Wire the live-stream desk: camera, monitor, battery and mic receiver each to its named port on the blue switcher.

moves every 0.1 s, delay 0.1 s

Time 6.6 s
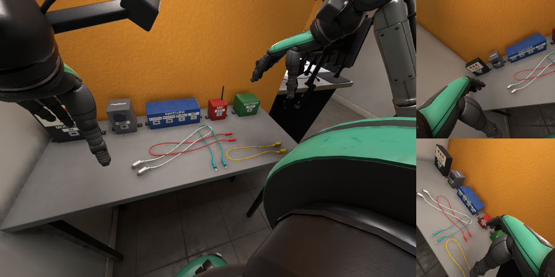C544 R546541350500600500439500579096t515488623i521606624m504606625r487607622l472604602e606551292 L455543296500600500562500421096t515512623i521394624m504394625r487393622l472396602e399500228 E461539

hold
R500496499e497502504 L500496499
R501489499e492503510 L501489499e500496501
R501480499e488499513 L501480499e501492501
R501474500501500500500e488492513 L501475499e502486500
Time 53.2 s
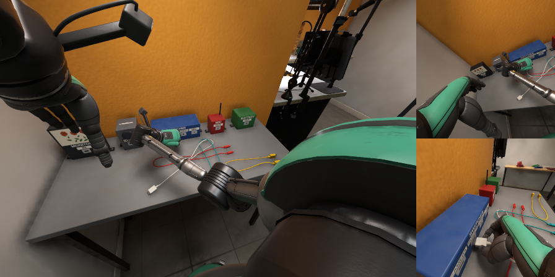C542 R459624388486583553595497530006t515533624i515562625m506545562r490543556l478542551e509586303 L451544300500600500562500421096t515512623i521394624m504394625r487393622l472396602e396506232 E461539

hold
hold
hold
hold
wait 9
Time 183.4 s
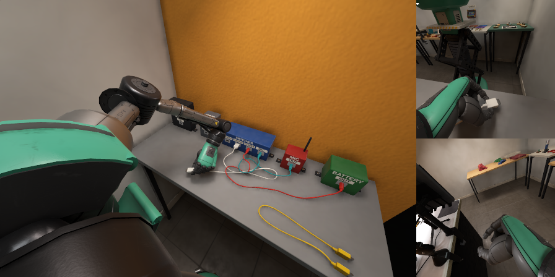C540 R672576264562563546548515414010t515529624i515565625m507544574r490540566l479539560e588586204 L480623352448585503507501600008t516470624i516438625m507456565r490459558l479459552e452539340 E543538

Lt500495499
hold
hold
L491498509500507500500t501491498i501509498
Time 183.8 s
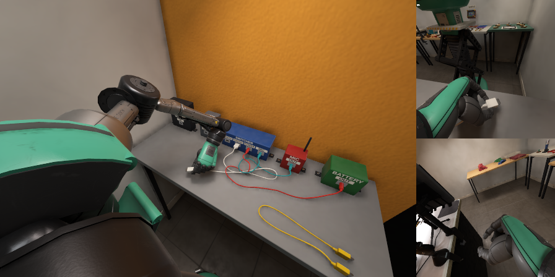C540 R672576264562563546548515414010t515529624i515565625m507544574r490540566l479539560e588586204 L480623352448585503507501600009t516471624i515438625m507455565r490458558l478459552e452539340 E543538

L482495518501514500500t501488497i502511497m500500499r499500499
L478494522501517500500i502512497l500500499
L477495522501518501500i502512496r500499498
L478496522501518501500t501486496i502515495m500500499
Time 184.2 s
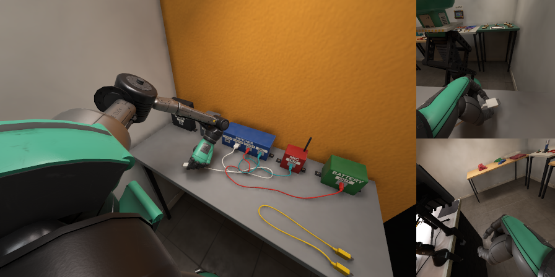C540 R672576264562563546548515414010t515529624i515565625m507544574r490540566l479539560e588586204 L473622360450585514526500597008t516470624i516439625m507455564r490458557l478459552e449537339 E543538

L479496522502517500500t502488497i502512496
L480496521502517500500t502485496i503514495
L480498521501517501500t501488497i502512496
L482499520501518501500t501487496i502513495
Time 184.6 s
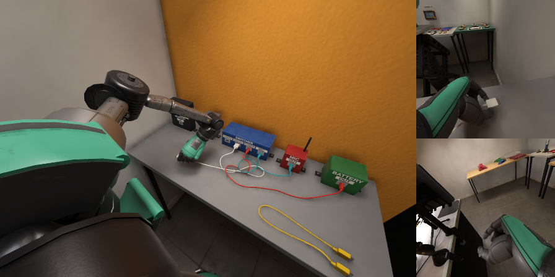C540 R672576264562563546548515414010t515529624i515565625m507544574r490540566l479539560e588586204 L464620370455585528549497587008t516470624i516439625m507455563r490457556l478459551e444535339 E543538

L482499520501518501500t501488496i501512496
L482499520502517500500t501485495i502514495e483501496
L482500520502517500500t501487496i501512496e481504495
L482500520501517500500t501485496i502514496e480506494
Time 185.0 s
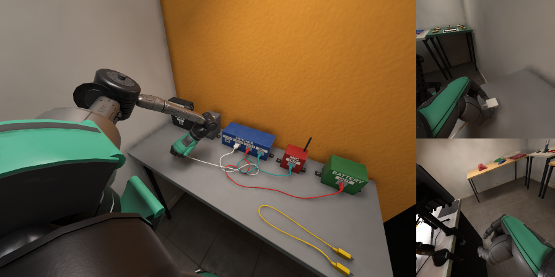C540 R672576264562563546548515414010t515529624i515565625m507544574r490540566l479539560e588586204 L458620378462584539568496574008t516470624i516439625m507455563r490457556l478459551e440535338 E543538

L482499520501517501500t502482495i503517494e480504493
L481500520502517501500t501488497i502512496e478504491
L482500520502518500500t501487496i502513495
L481500521502517500500t502484495i503516494
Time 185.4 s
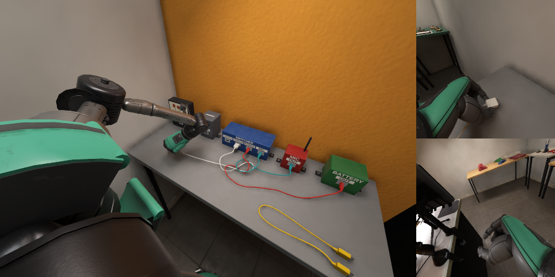C540 R672576264562563546548515414010t515529624i515565625m507544574r490540566l479539560e588586204 L451620387473583548584496554007t516469624i515439625m507455563r490457556l478459551e431537335 E543538

L483500519502516500500t502481494i503519493
L489499512501510500500t502479493i504521492
Lt501481493i503519493
Lt501483494i503516494
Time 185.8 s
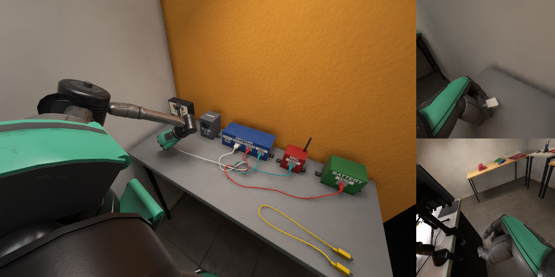C540 R672576264562563546548515414010t515529624i515565625m507544574r490540566l479539560e588586204 L445620395484582555593494535007t517469624i516439625m507455563r490457556l478459551e424537332 E543538

Lt501489497i501511497m499500499l500499499
Li502512496
L498500501500502500500
L493500508501508501500
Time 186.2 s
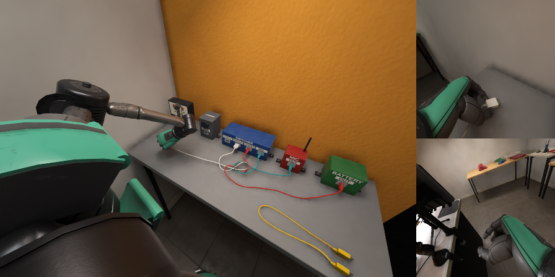C540 R672577264562563546548515414010t515529624i515565625m507544574r490540566l479539560e588586204 L445620395484582555594494535008t516470624i516439625m506455562r490457556l478458550e423537331 E543538

L487500515501515501500
L484500518501518501500
L483500518502519501500t501486496i502513496l501500501
L483499518502519501500t501483495i503515495
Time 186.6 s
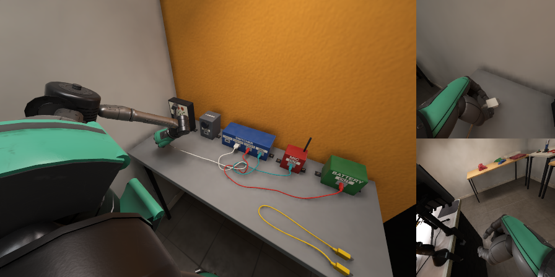C540 R672577264562563546548515414010t515529624i515565625m507544574r490540566l479539560e588586204 L441621401494581558598495518008t517470624i516439625m506455562r490457556l478458550e418537328 E543538

L483499519501520500500t501481493i503518493
L484499519501520500500t501478492i503521491
L484499519502519501500t502476491i504523490
L486499519502519501500t502474490i505526489
